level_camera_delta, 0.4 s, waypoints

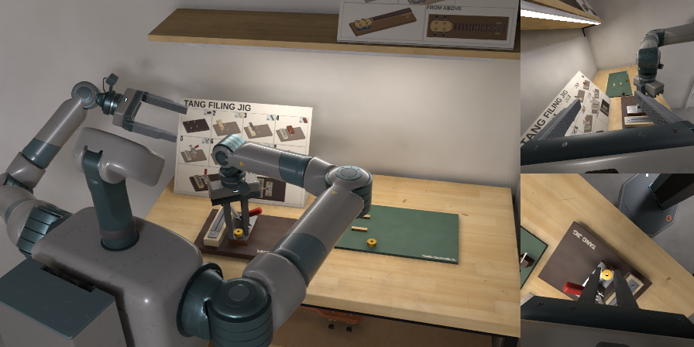R -120 1057 1311, 0 100 0, -97 0 -25, 31. L -274 810 1496, 94 34 -8, -11 8 -99, 128. Base. Camera 1114, -3 55 83, 100 6 0

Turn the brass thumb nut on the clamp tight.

R501500499501500500486 L500500500500500500500 B500500500
